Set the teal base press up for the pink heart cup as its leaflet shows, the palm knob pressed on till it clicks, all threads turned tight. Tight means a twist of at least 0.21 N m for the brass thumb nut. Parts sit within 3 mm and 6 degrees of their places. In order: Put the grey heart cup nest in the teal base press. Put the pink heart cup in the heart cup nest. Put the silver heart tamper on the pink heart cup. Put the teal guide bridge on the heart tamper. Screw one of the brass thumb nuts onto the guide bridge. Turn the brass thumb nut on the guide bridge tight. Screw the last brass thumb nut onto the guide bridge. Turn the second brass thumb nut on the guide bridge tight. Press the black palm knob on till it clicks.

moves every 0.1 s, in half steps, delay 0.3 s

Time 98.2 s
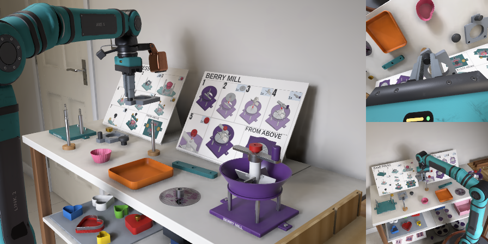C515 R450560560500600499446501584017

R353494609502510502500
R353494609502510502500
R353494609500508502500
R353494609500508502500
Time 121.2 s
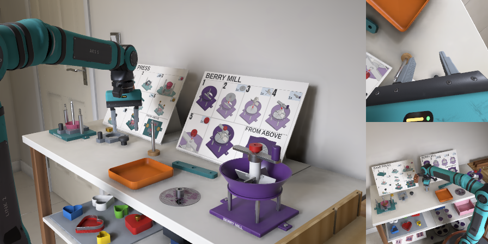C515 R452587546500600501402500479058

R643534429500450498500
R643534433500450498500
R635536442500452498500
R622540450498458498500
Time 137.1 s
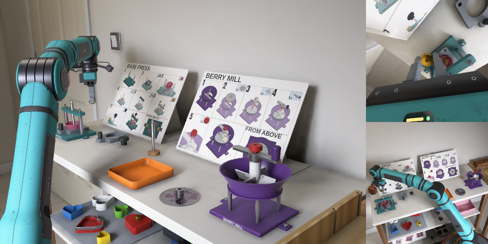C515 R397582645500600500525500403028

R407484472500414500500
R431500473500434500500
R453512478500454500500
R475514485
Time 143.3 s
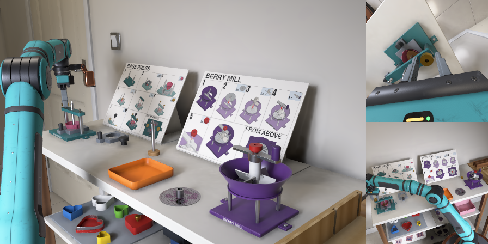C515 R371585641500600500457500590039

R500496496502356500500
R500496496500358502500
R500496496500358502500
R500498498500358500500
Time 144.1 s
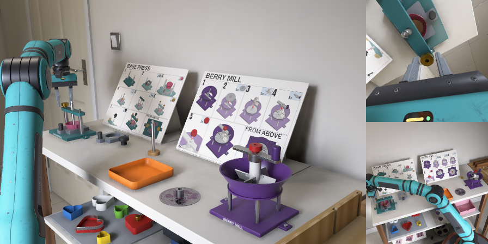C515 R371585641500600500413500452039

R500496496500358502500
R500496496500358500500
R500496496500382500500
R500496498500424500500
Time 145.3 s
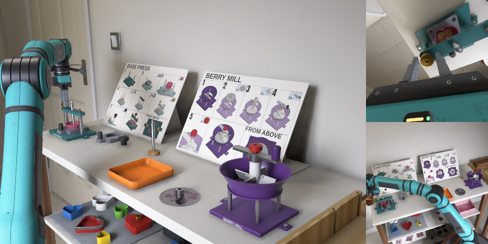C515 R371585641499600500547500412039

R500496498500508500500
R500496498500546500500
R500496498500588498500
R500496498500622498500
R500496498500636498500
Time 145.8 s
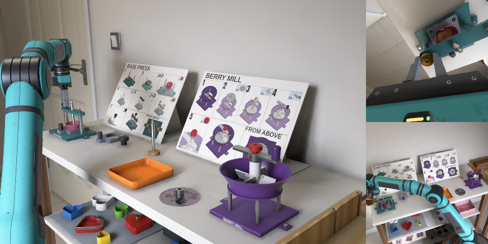C515 R371585641499600500547500412028

R500496498500642500500
R500496498500644500500
R500496498500644500500
R500496498500644500500
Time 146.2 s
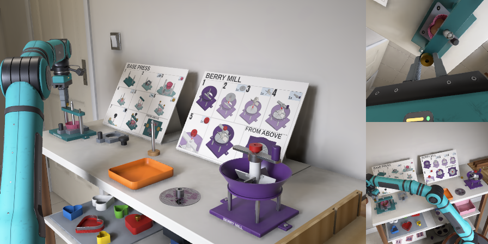C515 R371585641500600500491500400028

R500496498500644500500
R500496498500644500500
R500496498500646500500
R500496498500646500500
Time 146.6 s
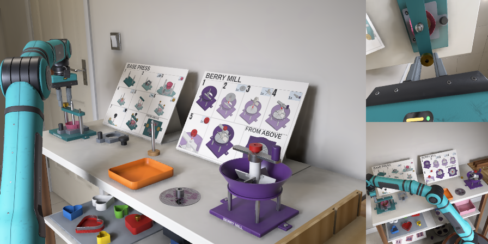C515 R371585641500600500422500438028

R500496498500644500500
R500496498500644500500
R500496498500644500500
R500496498500644500500
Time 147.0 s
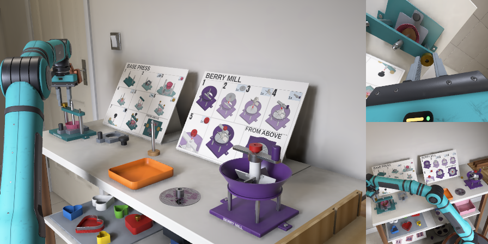C515 R371585641500600500401500515028

R500496498500644500500
R500496498500644500500
R500496498500644500500
R500496498500644500500
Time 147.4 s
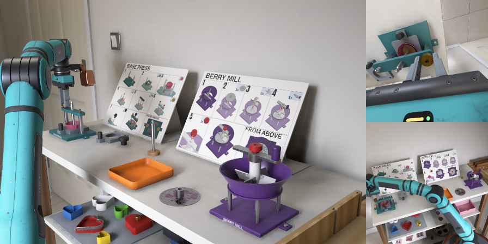C515 R371585641499600500443500582028

R500496498500644500500
R502496498500644500500
R502496498500638500500
R500496498500602500500
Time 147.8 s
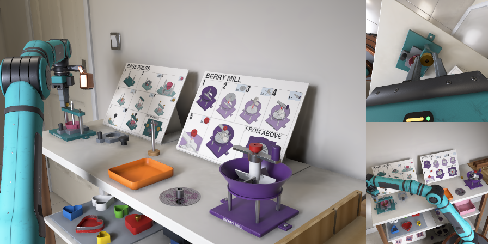C515 R371585641500600500521500598028

R500496498500554500511
R500496498500482500500
R500496498500422500500
R500496496500380500500
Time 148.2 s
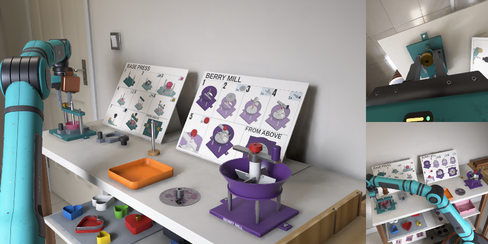C515 R371585641500600501583500556028

R500496496500364500500
R500496496500358500500
R500498498500358500500
R500498498502356500500
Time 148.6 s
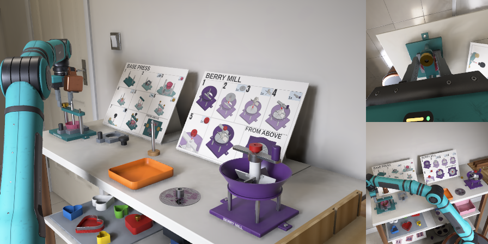C515 R371585641500600500565500576039

R500498496502356500500
R500496496502356500500
R500496496502358500500
R498496498500358500500
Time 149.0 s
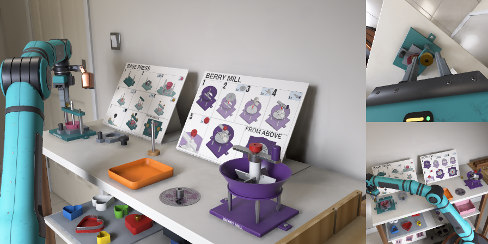C515 R371585641499600500490500599039

R500496498500358500500
R500496498500358500500
R500496496502356500500
R500496496502356502500
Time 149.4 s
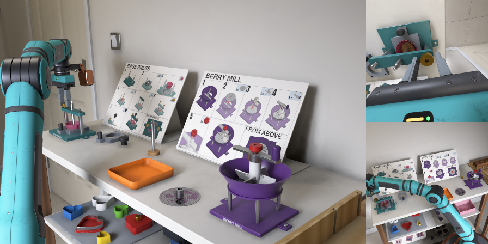C515 R371585641500600500421500561039

R500496496500356502500
R500498498500358500500
R500498498500358500500
R500496498500358500500
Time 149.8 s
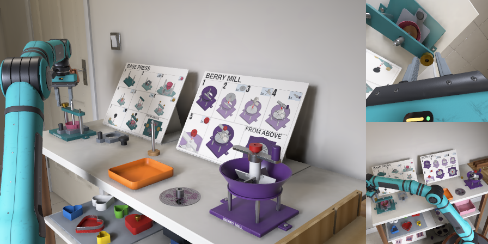C515 R371585641500600500401500484039

R500496496500356500500
R500496496500356500500
R500496496500356500500
R500496498500360500500
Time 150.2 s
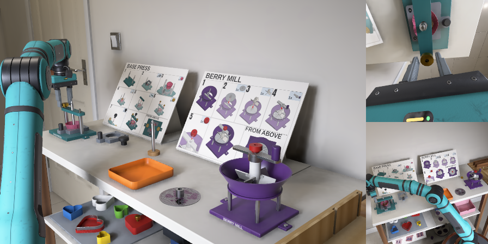C515 R371585641500600500444500417039

R500496498498394500500
R500498498498438500500
hold
hold
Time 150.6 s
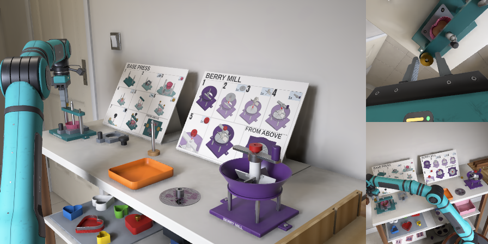C515 R371585641500600500522500403039

hold
hold
R500496498500500500461
hold
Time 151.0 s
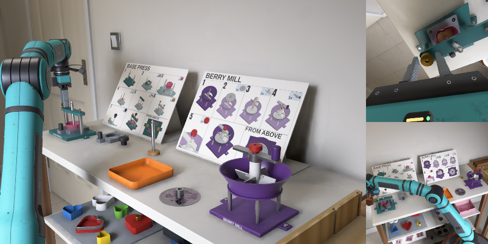C515 R371585641500600499548499412039

hold
hold
R500496498502518500500
R500496498502560500500
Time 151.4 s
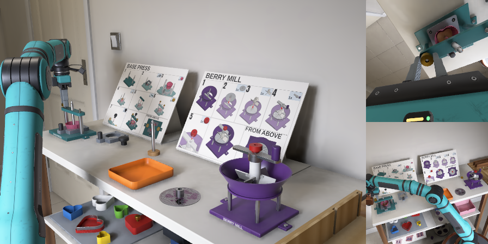C515 R371585641500600499548499412029

R500496498502602500500
R500496498502628500500
R500496498502638500500
R500496498502642500500
R500496498502642498500
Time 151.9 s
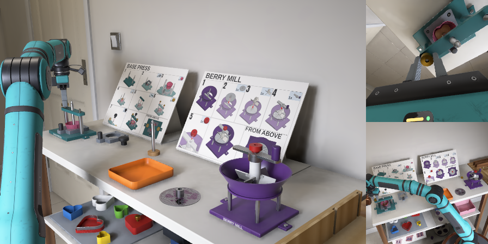C515 R371585641500600499523499403029

R500496498502644498500
R500496498502644498500
R500496498502644498500
R500496498502642498500
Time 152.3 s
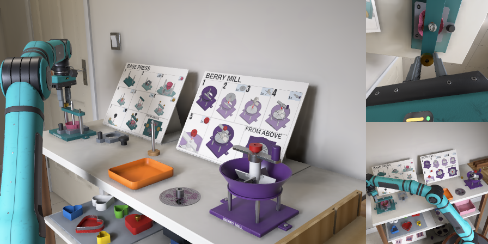C515 R371585641500600499447499415029

R500496498500642498500
R500496498500642498500
R500496498500644498500
R500496498500644498500
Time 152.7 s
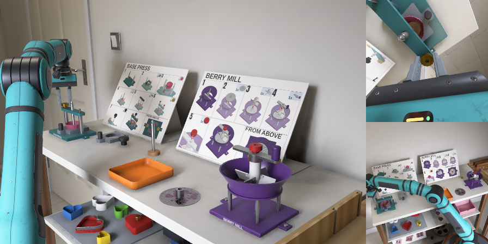C515 R371585641499600500402499481029

R500496498498644498500
R500496498498642498500
R500496498498642498500
R500496498498642498500
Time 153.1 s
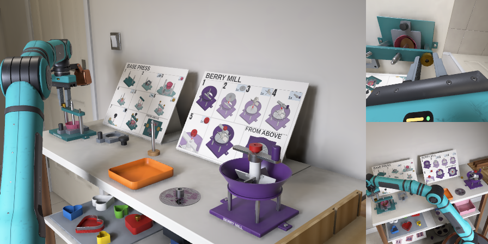C515 R371585641499600500419499559029

R500496498498644498500
R500496498498644500500
R500496498498644500500
R500496498498642500500
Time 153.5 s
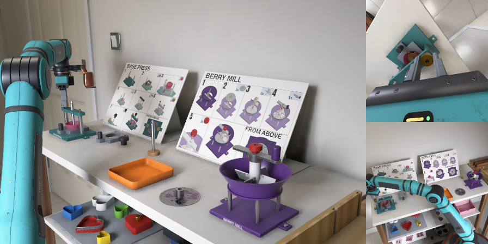C515 R371585641499600501487499599029

R500496498498630500500
R500496498498588500500
R500496498500534502511
R500496498500462502500
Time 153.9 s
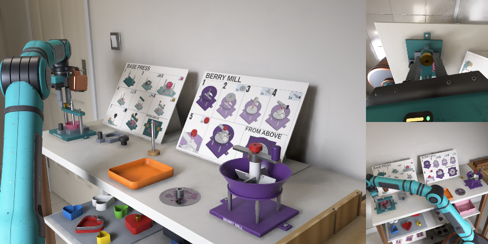C515 R371585641500600500563500577029

R500496498500408502500
R500498496500374500500
R500498496500362500500
R500496496500358500500
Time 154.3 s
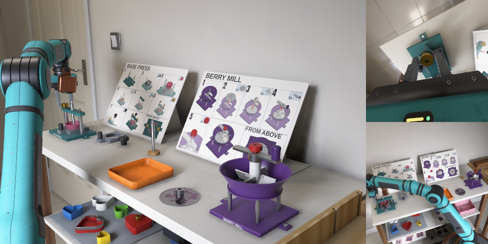C515 R371585641500600500584500555040

R500496496500358500500
R500496498502356500500
R500496498502356500500
R498496498502356500500
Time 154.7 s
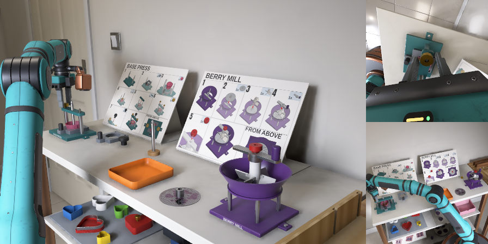C515 R371585641499600499525501597040

R500496496500358500500
R500498496500358500500
R500496496500358500500
R500496498502356500500
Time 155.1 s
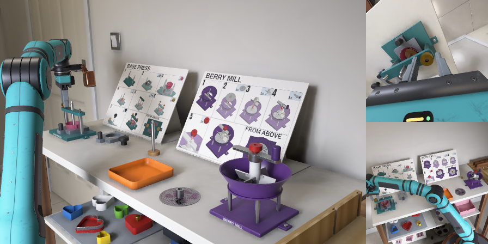C515 R371585641500600500446500584040

R500496498502356500500
R500496498500356500500
R500498496500358500500
R500498498500358502500
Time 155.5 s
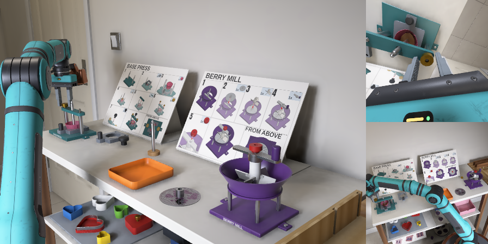C515 R371585641500600499402501519040

R500496496500358502500
R500496498500356500500
R500496498500356500500
R500496498500356500500
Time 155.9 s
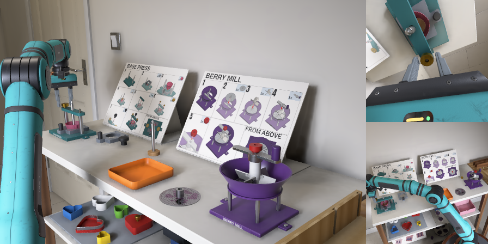C515 R371585641501600500419501441040

R500496498500358500500
R500496498500368500500
R500498496500408500500
R500498496498450500500
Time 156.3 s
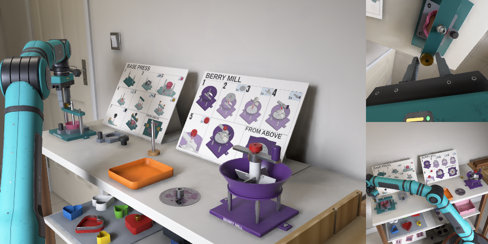C515 R371585641500600500488500401040

hold
R500496498
hold
R500496498500500500461
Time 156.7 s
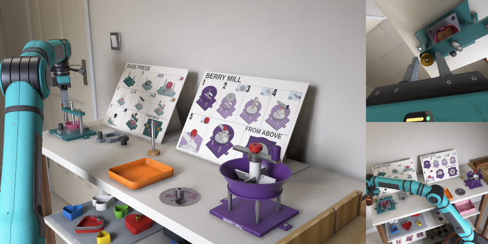C515 R371585641500600501545500411040

hold
hold
hold
hold
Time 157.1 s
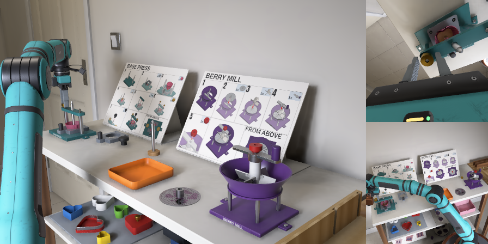C515 R371585641500600500547500412036

R500496498502528500500
R500496498502574500500
R500496498502614500500
R500496498502634500500
R500496498502640500500
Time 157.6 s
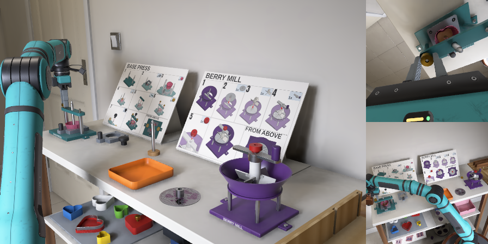C515 R371585641500600500545500411029

R500496498502644500500
R500496498502644498500
R500496498502644498500
R500496498500644498500
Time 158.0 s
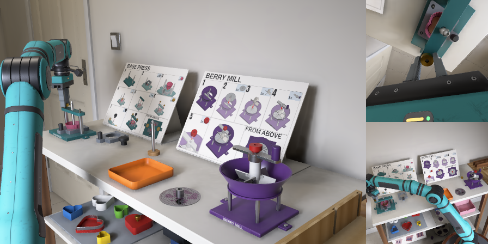C515 R371585641500600500478500403029

R500496498500646498500
R500496498500646498500
R500496498502646498500
R500496498502644498500
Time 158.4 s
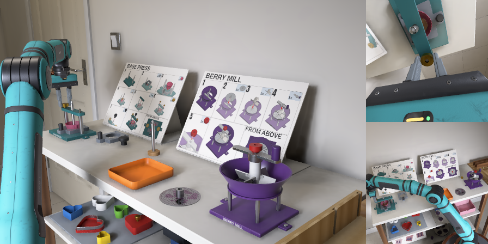C515 R371585641500600500413500450029

R500496498500644498500
R500496498500644498500
R500496498500644498500
R500496498500644498500
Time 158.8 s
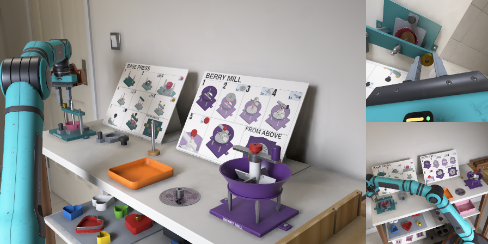C515 R371585641500600500405500530029

R500496498498646498500
R500496498498646498500
R502496498498646498500
R502496498498638500500
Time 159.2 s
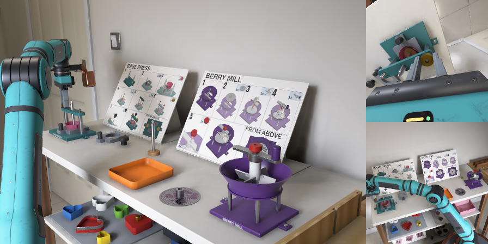C515 R371585641499600500457500590029

R500496498498626500500
R500496498498604500500
R500496498498582500500
R500496496498554500500
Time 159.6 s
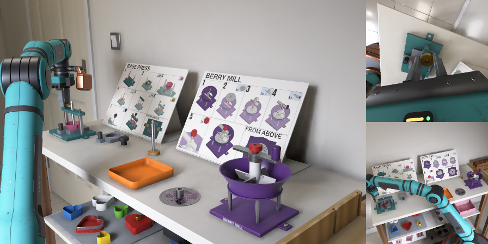C515 R371585641500600500537500593029

R500496496500530500500
hold
hold
hold
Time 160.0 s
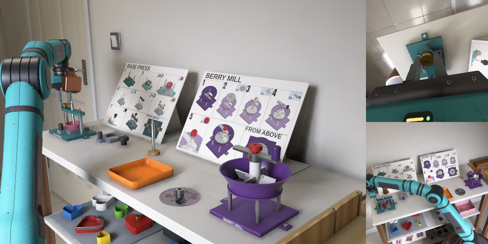C515 R371585641500600500578500563029

hold
R500496496500502500512
hold
hold
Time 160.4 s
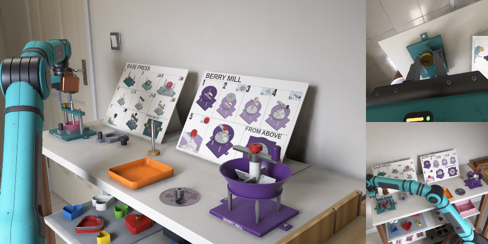C515 R371585641500600500581500559029

R500498498
R500492498
R502466496
R508440490500496500515
R523422473500484500500
